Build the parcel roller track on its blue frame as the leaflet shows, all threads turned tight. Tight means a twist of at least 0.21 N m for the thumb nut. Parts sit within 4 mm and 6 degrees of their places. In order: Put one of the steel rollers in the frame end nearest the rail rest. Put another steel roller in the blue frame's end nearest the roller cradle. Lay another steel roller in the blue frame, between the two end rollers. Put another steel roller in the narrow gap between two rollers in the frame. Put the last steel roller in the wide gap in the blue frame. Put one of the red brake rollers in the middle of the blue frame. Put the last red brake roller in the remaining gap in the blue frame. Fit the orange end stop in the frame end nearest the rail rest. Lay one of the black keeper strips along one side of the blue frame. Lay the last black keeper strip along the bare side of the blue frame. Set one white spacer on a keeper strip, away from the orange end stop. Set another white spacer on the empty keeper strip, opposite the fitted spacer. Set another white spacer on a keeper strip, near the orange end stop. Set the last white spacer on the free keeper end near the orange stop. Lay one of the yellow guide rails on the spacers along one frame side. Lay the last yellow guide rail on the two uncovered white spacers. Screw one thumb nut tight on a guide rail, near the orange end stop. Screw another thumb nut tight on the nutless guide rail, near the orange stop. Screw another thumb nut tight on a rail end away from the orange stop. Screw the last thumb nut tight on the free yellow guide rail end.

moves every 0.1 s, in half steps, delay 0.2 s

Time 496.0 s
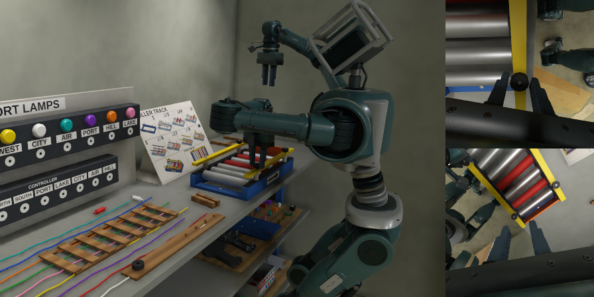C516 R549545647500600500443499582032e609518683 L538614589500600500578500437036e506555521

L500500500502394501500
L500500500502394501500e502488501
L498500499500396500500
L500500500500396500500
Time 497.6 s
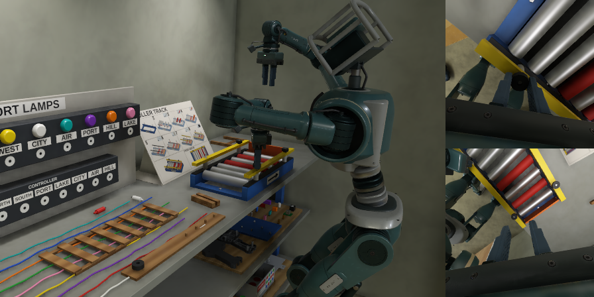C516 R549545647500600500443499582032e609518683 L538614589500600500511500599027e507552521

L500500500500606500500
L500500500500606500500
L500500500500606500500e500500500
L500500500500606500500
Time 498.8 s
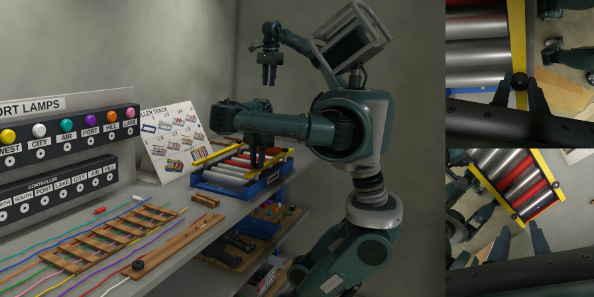C516 R549545647500600500443499582032e609518683 L538614589500600501562501421027e506556520

L500500500500606500500
L500500500500606500500
L500500500500608500500
L500500500500608500500
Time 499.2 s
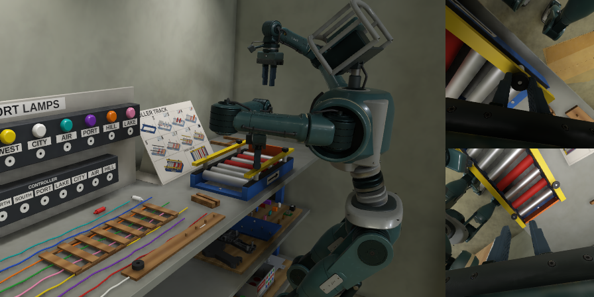C516 R549545647500600500443499582032e609518683 L538614589500600500488500401027e506556520

L500500500500606500500
L500500500500606500500
L500500500500608500500
L500500500500606500500
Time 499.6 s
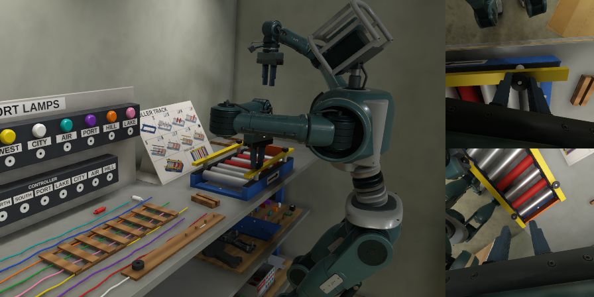C516 R549545647500600500443499582032e609518683 L538614589500600500421500439027e506558521

L500500500500600500500
L500500500500564500500
hold
hold
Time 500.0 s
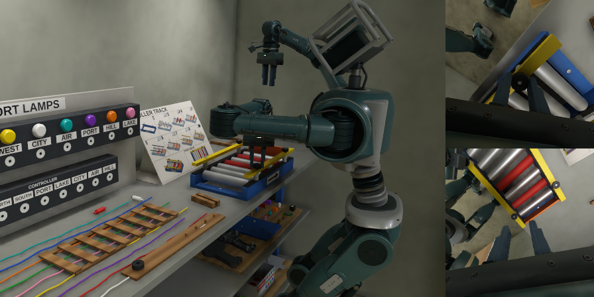C516 R549545647500600500443499582032e609518683 L538614589500600500401500511027e506559521

L500500500500500500500
L500500500500500500510
L500500500500498500509
L500500500500488500500e501492503
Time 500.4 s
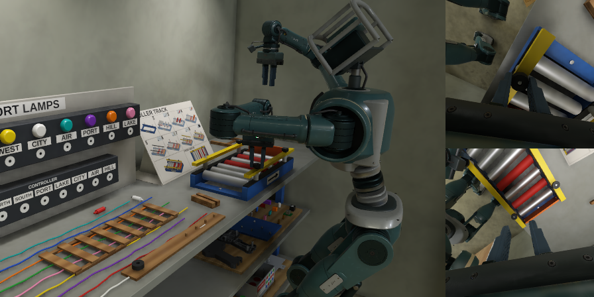C516 R549545647500600500443499582032e609518683 L538614589500600500402500521027e506559521

L500500500500454500500
L500500500500418500500
L500500500500398500500
L500500500500394500500
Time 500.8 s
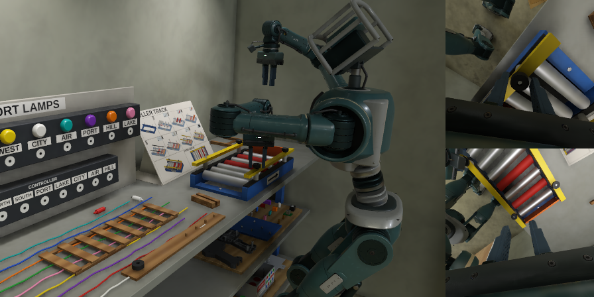C516 R549545647499600500443499582032e609518683 L538614589500600500400500498036e506558521

L500500500500394500500
L500500500500396500500e499490496
L500500500500396500500
L500498500500394500500
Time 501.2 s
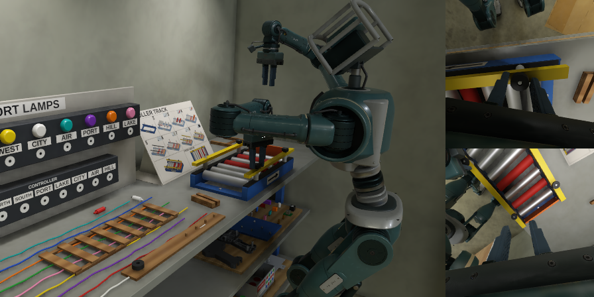C516 R549545647500600500443499582032e609518683 L538614589500600500430500428036e506558521

L500500500500394500500
L500500500500394500500
L500500500500396500500
L500500500500396500500
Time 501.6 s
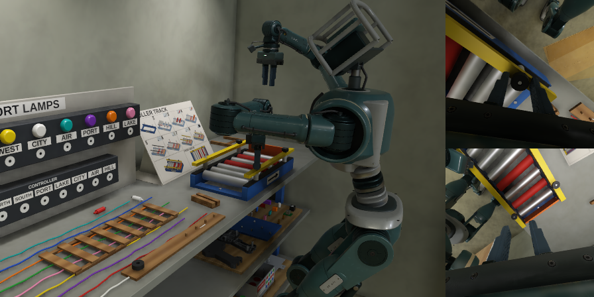C516 R549545647499600500443499582032e609518683 L538614589500600500501500400036e506557521

L500500500499394502500
L500500500499394502500
L500500500500394500500
L500500500500396500500e500492500
